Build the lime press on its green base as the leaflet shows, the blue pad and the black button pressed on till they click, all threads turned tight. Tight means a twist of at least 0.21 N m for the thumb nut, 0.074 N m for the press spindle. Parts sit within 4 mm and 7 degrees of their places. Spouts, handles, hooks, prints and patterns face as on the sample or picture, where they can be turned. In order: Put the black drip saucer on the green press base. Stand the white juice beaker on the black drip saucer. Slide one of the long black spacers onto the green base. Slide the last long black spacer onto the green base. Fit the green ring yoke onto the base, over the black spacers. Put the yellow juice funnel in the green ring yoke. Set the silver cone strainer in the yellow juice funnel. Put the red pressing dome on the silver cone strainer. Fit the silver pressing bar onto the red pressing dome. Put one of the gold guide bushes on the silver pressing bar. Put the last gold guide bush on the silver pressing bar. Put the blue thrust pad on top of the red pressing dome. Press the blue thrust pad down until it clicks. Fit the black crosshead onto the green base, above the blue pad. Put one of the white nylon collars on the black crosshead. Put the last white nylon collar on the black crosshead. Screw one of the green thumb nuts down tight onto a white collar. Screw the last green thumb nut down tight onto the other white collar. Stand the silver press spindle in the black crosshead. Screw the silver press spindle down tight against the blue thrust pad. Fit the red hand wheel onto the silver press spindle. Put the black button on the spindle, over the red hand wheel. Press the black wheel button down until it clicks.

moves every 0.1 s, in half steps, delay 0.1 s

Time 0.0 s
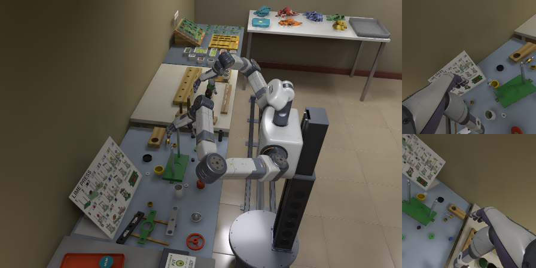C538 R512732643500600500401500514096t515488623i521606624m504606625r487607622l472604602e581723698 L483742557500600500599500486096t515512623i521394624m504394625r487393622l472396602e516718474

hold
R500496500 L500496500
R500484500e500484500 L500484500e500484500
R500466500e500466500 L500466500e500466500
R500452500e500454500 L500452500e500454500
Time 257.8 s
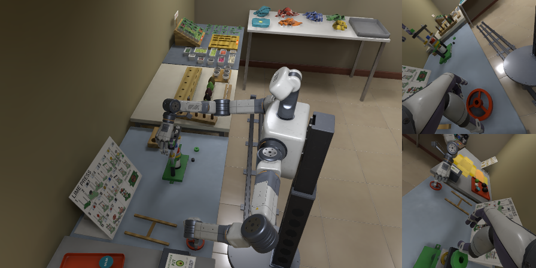C538 R465768559500600500469500405043t520519624i524578626m506578625r490540566l479539559e535746623 L502818468500600500503500400069t515511623i515396624m506456574r490460566l478461559e554724406

R496502550t494496500
R520502551t497494500
R541500541t500494500
R541500529t502495500
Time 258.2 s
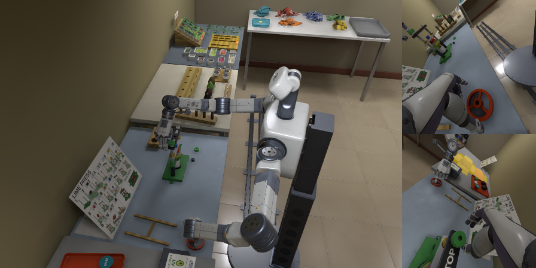C538 R464768569500600500469500405044t510519624i524578626m506578625r490540566l479539559e536745626 L502819468500600500503500400069t515511623i515396624m506456574r490460566l478461559e554724406

R523498513t503497500
Rt504499500
hold
Rt502501500
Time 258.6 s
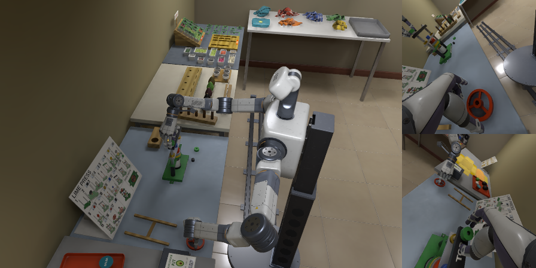C538 R468768572500600500469500405048t514515624i524578626m506578625r490540566l479539559e540748632 L502819468500600500503500400069t515511623i515396624m506456574r490460566l478461559e554724406

hold
Rt500506500i500494500m500495500
Rt500512500i500487500m500488500
R500498500t500512500i500487500
R500500500t500511500i500488500m500488500
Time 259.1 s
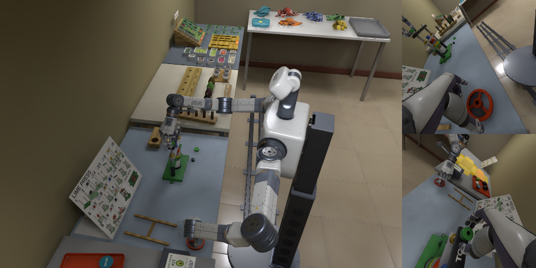C538 R468768572500600500469500405037t515520624i524572626m506573625r490540566l479539559e539748632 L502818468500600500503500400069t515511623i515396624m506456574r490460566l478461559e554724406

Rt500498500i500498500m500495500
R500502500t500502499i499496499m500500499
Rt502514496i498492497m500496497r500500499l500500499
Rt503527492i498486496m499491496r500500497l500500497
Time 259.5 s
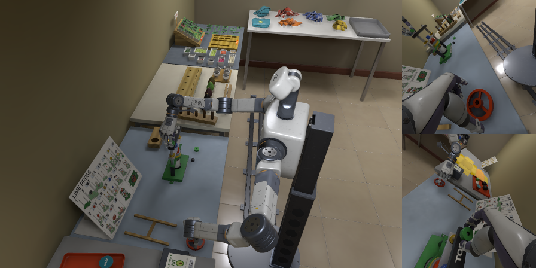C538 R468768572500600500469500405028t515523625i524566626m506565625r490540566l479539559e539748632 L502819468500600500503500400069t515511623i515396624m506456574r490460566l478461559e554724406

Rt504534488i498482494m499486495
R500500500500504500500m499487495r500500497
R498500500500524500500i497481494m500486495r500500497l501501498
R498500500500546500500t504532488l501501498
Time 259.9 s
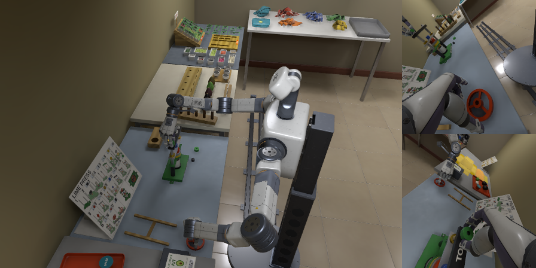C538 R468768572500600500468500405023t514526624i525565626m506564625r490540563l479539557e540748632 L502819468500600500503500400069t515511623i515396624m506456574r490460566l478461559e554724406

R500500500500560500500r500500497l501501498
R500502500500562500500m499487494l500500498
R500502500500560500500r500501497l500500498
R500500500500560500500
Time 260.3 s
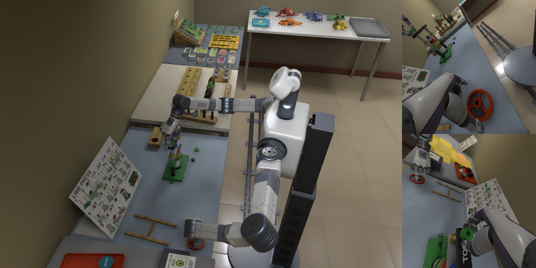C538 R468768572500600500439500421023t514526624i525564626m507564625r490540560l479541554e543751636 L502818468500600500503500400069t515511623i515396624m506456574r490460566l478461559e554724406

R498500500500560500500t506533487r500501498l500501498e501498504
R498502500500562500500
R500500500500562500500
R500500500500560498500r499501499l500501499
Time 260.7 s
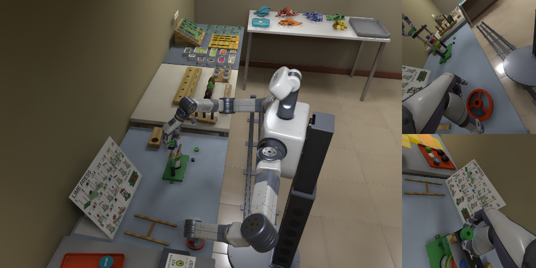C538 R468768572500600500409499459023t513526624i525564626m506564625r490541557l478541552e544751637 L502818468500600500503500400069t515511623i515396624m506456574r490460566l478461559e554724406

R498502500500560498500
R498500500500562500500t509532488i496482493m499485494r500501499
R500500500502562500500
R500500500500562498500t512533487r500501500e477472475
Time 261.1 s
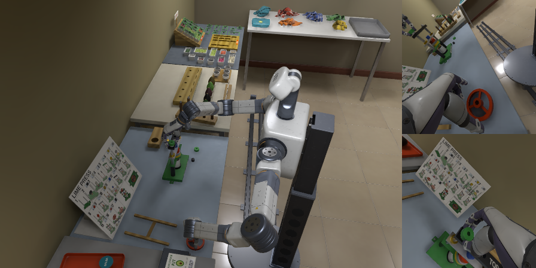C538 R468768572500600499400500501023t510526624i525563626m506565625r490542556l478542551e541752632 L502818468500600500503500400069t515511623i515396624m506456574r490460566l478461559e554724406

R500500500500562498500e472442484
R500500500500560500500t515532488e471432486
R500500500500562500500e471432476
R500500500500560500500t518532487e473436470
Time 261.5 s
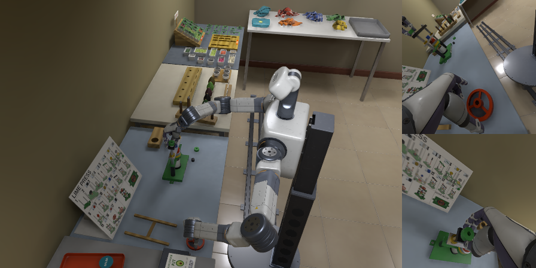C538 R468768572500600500408500538021t507527623i526563626m505564625r490543556l478542551e536743628 L502819468500600500503500400069t515511623i515396624m506456574r490460566l478461559e554724406

R500500500500546498500e479450471
R500500500500532498500t521532488e488468480
R500500500500524500500e492478485
R500500500500496500500t523532487i495482493m500485493e502504502
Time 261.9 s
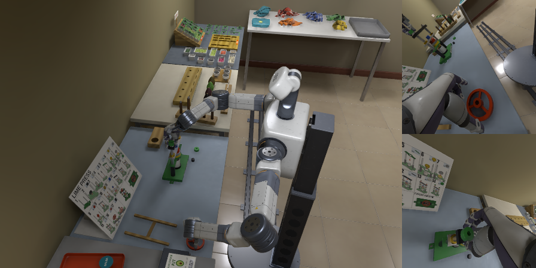C538 R468768572500600500428500570020t506528623i526562625m505564625r490543556l478542551e532733623 L502818468500600500503500400069t515511623i515396624m506456574r490460566l478461559e554724406

hold
hold
hold
hold
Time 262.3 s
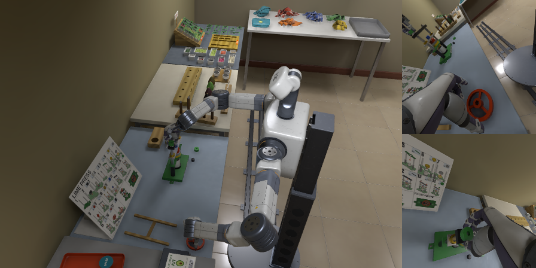C538 R468768573500600500426500568021t508527623i526563626m506563625r490543556l478542551e532733624 L502818468500600500503500400069t515511623i515396624m506456574r490460566l478461559e554723406

R498498498t515524493i496486495m500490496
Rt505507499i498496499m500497499e498488500
Rt500499500i500501500m500501500
R500494500500500500500t501497500i500504500m500503500
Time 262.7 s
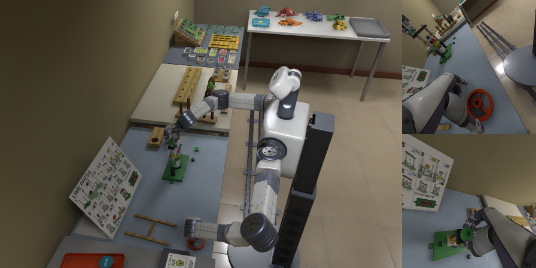C538 R468768572500600500426500568022t507527623i526563626m506564625r490543556l478542551e532732624 L502819468500600500503500400069t515511623i515396624m506456574r490460566l478461559e554724406

R507476505500498500500t502495500i500507500m500505500e502476512
R518460516500494500500t506484500i501519499m500519500r500498504l500500503e510456533
R543470540500482502500t506485500i498519499m500517500r500499504l501498505e528470568
R567494561502470502500t505490501i498512500m500511500r500498507l501497506e550498599
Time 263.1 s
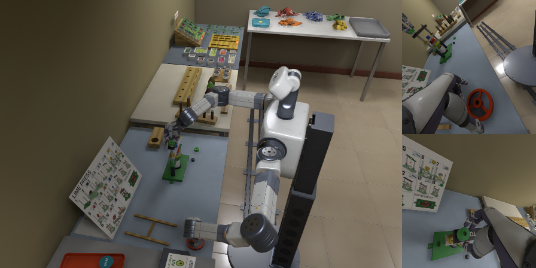C538 R470764574499600500425499566037t509520624i526572626m506572625r490542557l478542551e533727627 L502819468500600500503500400069t515511623i515396624m506456574r490460566l478461559e554723406

R579510574500464502500t503497501i498503500l500499503e572512618
R579514578500464502500i499499500r500499505l500500502e583512613
R575518576500468502500r500500502l500499502e590514602
R569526575500470500500t501501500r500500502l501499503e601514597
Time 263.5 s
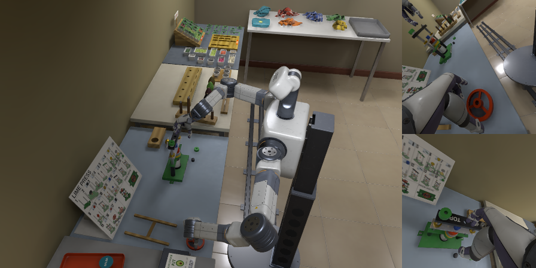C538 R485764588497600500412497547059t514510625i524584625m506583625r490540564l478540557e547728650 L502819468500600500503500400069t515511623i515396624m506456574r490460566l478461559e554724406

R559540578498470498500
R547554578499470496500
R533570573500468496500
R520582565500466496500
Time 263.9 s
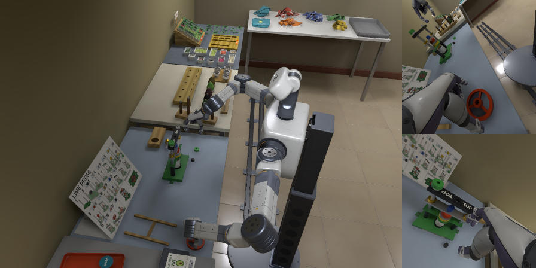C538 R498772604497600499404498526058t515510625i524583625m506583625r490540566l479539560e569732668 L502818468500600500503500400069t515511623i515396624m506456574r490460566l478461559e554724406

R513590558500464496500
R507592557500464498500e568516521
R503592553500464500500e555510515
R502594553500464500500
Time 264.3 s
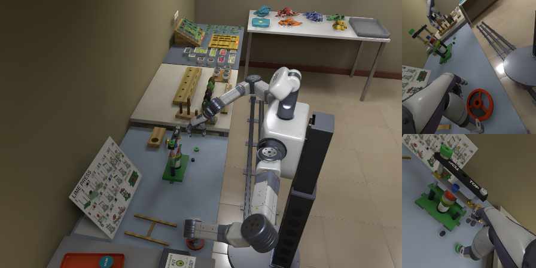C538 R501788615500600499400500504057t515511625i524583625m506583625r490540566l479539560e586737675 L502818468500600500503500400069t515511623i515396624m506456574r490460566l478461559e554724406

R500594550500464500500
R498592548500464502500
R499580540500468502500
R498562532502476500500
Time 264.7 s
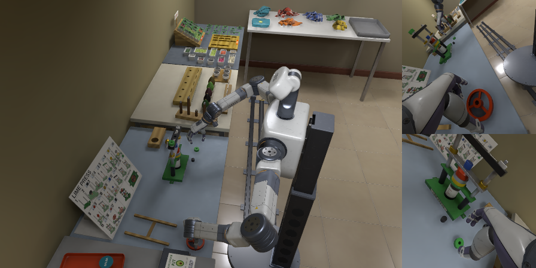C538 R501810627501600499403500475057t515511625i524583625m506583625r490540566l479539560e593740676 L502819468500600500503500400069t515511623i515396624m506456574r490460566l478461559e554724406

R498532518502486500500
hold
hold
hold
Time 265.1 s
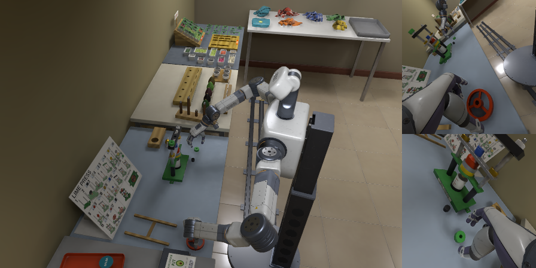C538 R501818632501600500407501463057t515511625i524583625m506583625r490540566l479539560e592741675 L502819468500600500503500400069t515511623i515396624m506456574r490460566l478461559e554724406

R500520500t500504500i500495500m500495500
R500538500
R500542500t500504500i500495500m500495500
R498532500500500502500t500504500i500495500m500495500
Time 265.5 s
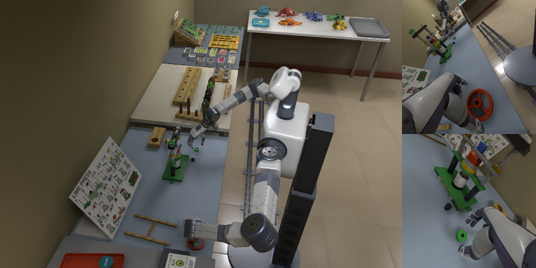C538 R501822632501600500407501464051t515513625i524580625m506579625r490540566l479539560e592743675 L502819468500600500503500400069t515511623i515396624m506456574r490460566l478461559e554724406

R500528500t500504500i500495500m500495500
R500522500t500504500i500495500m500495500e492504497
R500512500t500504500i500495500m500495500
Rt500504500i500495500m500495500
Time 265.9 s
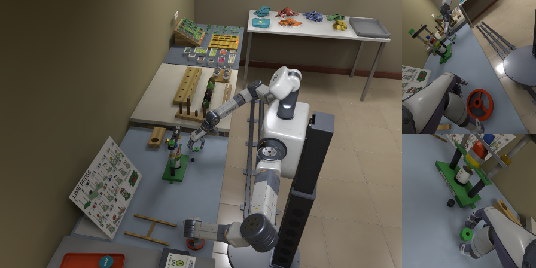C538 R501828632500600500407500464041t515517625i524574625m506573625r490540566l479539560e590745674 L502819468500600500503500400069t515511623i515396624m506456574r490460566l478461559e554724406

R500500498t500505500i500496500m500495500
Rt500505500i500496500m500495500
Rt500505500i500496500m500495500
Rt500505500i500496500m500495500
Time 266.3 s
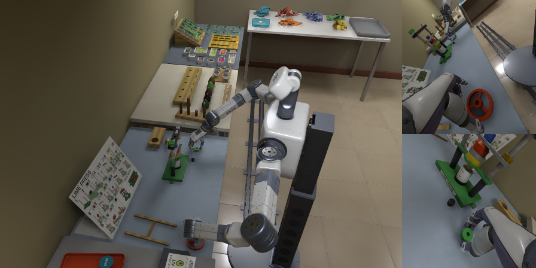C538 R501828632500600500407500464030t515523625i524569625m506567625r490540566l479539560e590745674 L502819468500600500503500400069t515511623i515396624m506456574r490460566l478461559e554724406

Rt500500499i500496500m500500499
Ri500495500m500501499
Rt500503499i499500500m500498499
Rt501511498i499498499m500495499r500500499l500500499
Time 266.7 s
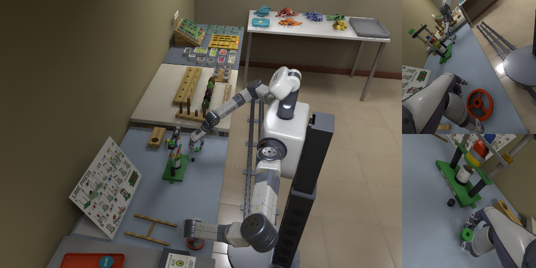C538 R501828632500600500407500464028t515523625i524565625m506566625r490540566l479539560e590745674 L502819468500600500503500400069t515511623i515396624m506456574r490460566l478461559e554724406

Rt501516497i499496498m500493498r500500497l500500497
Rt501513498l501500497
Rt501514497i499494498m500493497r500500497
Rr500500497l501501498
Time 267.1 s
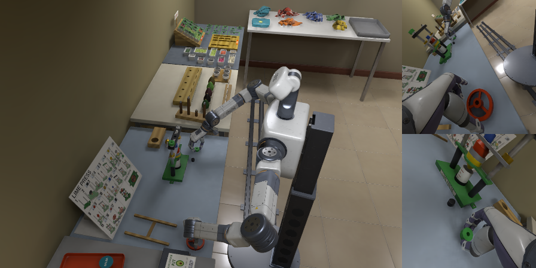C538 R501828632500600500407500464025t515525624i524565625m506566625r490540564l479539557e590745674 L502819468500600500503500400069t515511623i515396624m506456574r490460566l478461559e554724406

Rm500492498l500500498
Rt501514497r500500497l500500498
Rt501515497r500500497l500500498
Rm500492497l500501498
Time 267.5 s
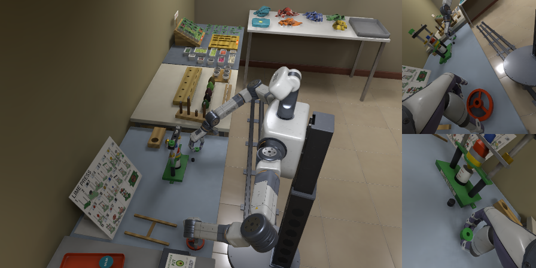C538 R501828632500600500407500464025t515525624i523565625m506565625r490540561l479539555e590745674 L502819468500600500503500400069t515511623i515396624m506456574r490460566l478461559e554724406

Ri499494499r500501497l500501498
R500498500t501516496l500501498
R500488500m500491497
R500470500t501517496i499493498r500501499l500501499
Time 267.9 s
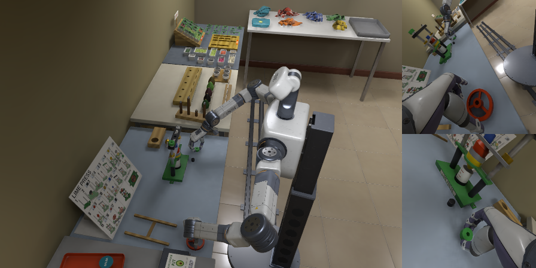C538 R501828632500600500407500464025t515525625i524565625m506565625r490541557l478541552e590745674 L502819468500600500503500400069t515511623i515396624m506456574r490460566l478461559e554724406

R500442502l500501499
R500418502m499491496r499501499
R498402498500498500500t501517495m499490496r499501499
R499398496500494500500t501518495i499492498r499502499
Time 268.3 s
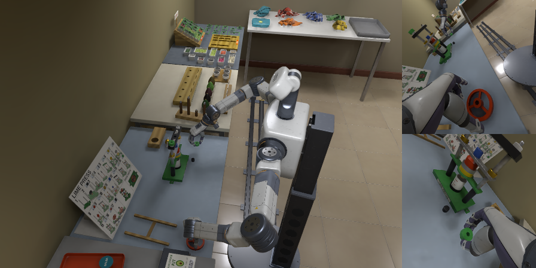C538 R501815632500600500407500464025t515525625i524565625m506565625r490542556l478542551e592740676 L502819468500600500503500400069t515511623i515396624m506456574r490460566l478461559e554724406

R495398493498484500500
R491402491498474498500
R486416484500468500500e482470500
R484430482500464500500e474474497
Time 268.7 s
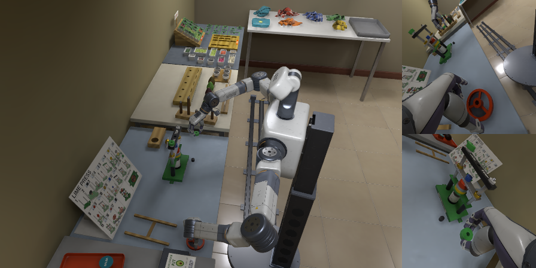C538 R500794630500600500413500451024t515525625i524564625m506565625r489543556l478542551e594733677 L502818468500600500503500400069t515511623i515396624m506456574r490460566l478461559e554724406

R482434480500464500500
R478430479500464498500
R473424476500464498500
R467418474500462498500
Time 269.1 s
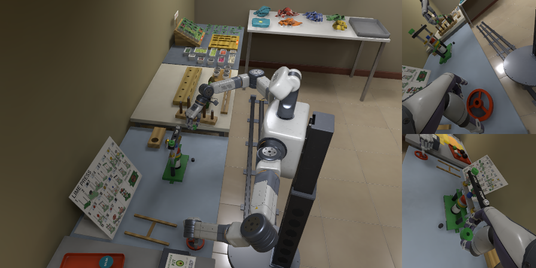C538 R496779626500600500428500430024t515525625i524564625m506565625r489543556l478542551e588728676 L502818468500600500503500400069t515511623i515396624m506456574r490460566l478461559e554724406

R460424469502464498500
R452432462502464498500
R443454457500464498500e413482455
R435474454500464500500e410486446
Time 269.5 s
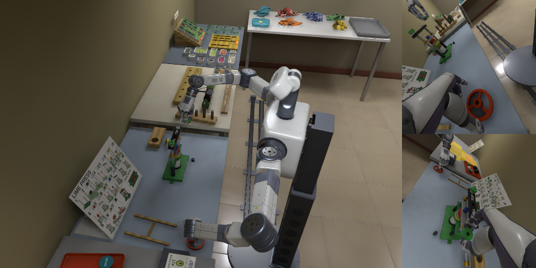C538 R487764619501600501450501414024t515525625i524564625m506565625r489543556l478542551e573725671 L502818468500600500503500400069t515511623i515396624m506456574r490460566l478461559e554724406

R439494456498470502500
R450504464498478502500
R472506478500488500500
hold
